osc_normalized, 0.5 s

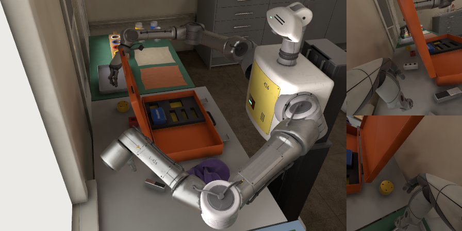R 648 -529 119, -1 0 -100, 71 71 -1, 80, tips 11 4 134, 26 101 136, 6 100 135, -10 44 72. L 642 52 105, -29 -18 -94, -33 94 -7, 39, tips 12 -12 134, 17 -86 135, 6 -47 80, -11 -43 71. Base. Camera 626 846 938, -15 -77 -62, -98 18 0

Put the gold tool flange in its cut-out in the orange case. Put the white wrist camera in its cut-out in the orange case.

[0.160, 0.379, -0.224, 0.014, -0.004, -0.001, -0.54, 0.000, -0.048, -0.005, 0.000, 0.009, -0.003, 0.000, 0.007, 0.000, 0.000, 0.000, 0.000, 0.032, -0.515, -0.001, -0.019, 0.056, -0.301, 0.41, 0.001, -0.007, 0.004, -0.002, 0.006, 0.000, 0.005, 0.000, -0.005, 0.000, 0.000, 0.000, 0.000, 0.000, 0.000]
